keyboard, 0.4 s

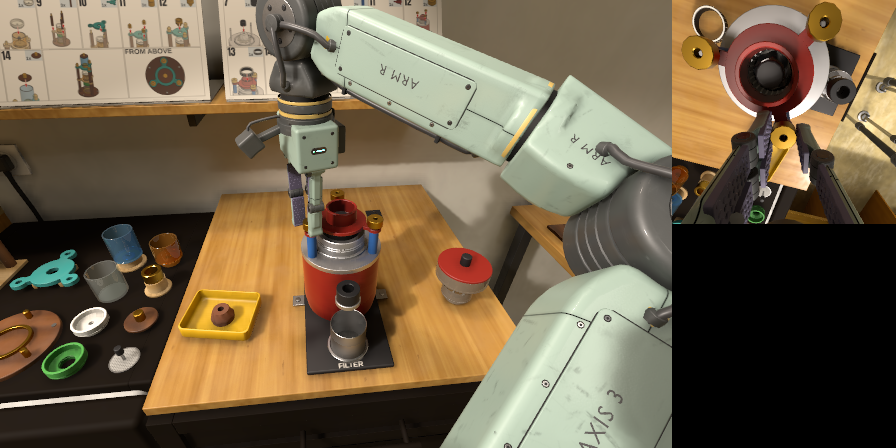R -37 267 395, 0 100 0, 40 0 -92, 23. Base. Head -1 35. Camera 474, 0 57 82, 100 0 0

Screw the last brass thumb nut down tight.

> q26 z15
